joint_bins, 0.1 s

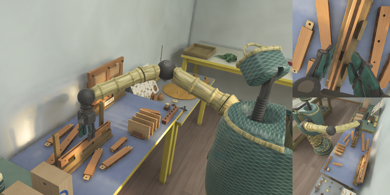R joints 107 9 70 75 111 78 -28, 830 126 138, 0 0 -100, 100 -1 0, 44. Torso joints 529. Base. Camera 88 1049 995, 36 -81 -46, -89 -45 8

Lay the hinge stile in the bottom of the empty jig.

127 128 127 129 127 126 129 100 128 128 128 128
